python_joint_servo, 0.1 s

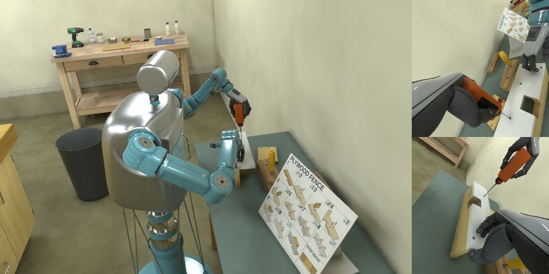R joints 62 1 -76 98 48 -68 14, 356 163 132, 1 2 -100, 26 97 2, 40, tips 15 19 124, 21 75 125, 5 74 125. L joints 1 53 39 133 74 -97 3, 360 392 271, 5 0 -100, -95 31 -4, 33, tips 25 -21 124, 22 -71 125, 4 -68 124. Torso joints 331. Base. Camera 489 -1272 1055, -16 87 -47, 99 14 -8
right.servo_j([1.086, 0.009, -1.335, 1.704, 0.835, -1.190, 0.247])
right.gripper.move(0.040)
right.move_thumb(0.015, 0.019, 0.124)
right.move_index(0.021, 0.075, 0.125)
right.move_middle(0.005, 0.074, 0.125)
left.servo_j([0.022, 0.930, 0.675, 2.326, 1.293, -1.694, 0.059])
left.gripper.move(0.033)
left.move_thumb(0.025, -0.021, 0.124)
left.move_index(0.022, -0.071, 0.125)
left.move_middle(0.004, -0.068, 0.124)
torso.move(0.331)
base.move(0.000, 0.000, 0.000)

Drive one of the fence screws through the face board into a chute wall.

right.servo_j([1.087, 0.000, -1.343, 1.682, 0.840, -1.197, 0.239])
right.move_index(0.021, 0.075, 0.126)
left.servo_j([-0.001, 0.903, 0.663, 2.308, 1.283, -1.681, 0.014])
left.gripper.move(0.019)
left.move_thumb(0.021, -0.068, 0.102)
left.move_index(0.020, -0.038, 0.111)
left.move_middle(0.005, -0.052, 0.118)
torso.move(0.329)
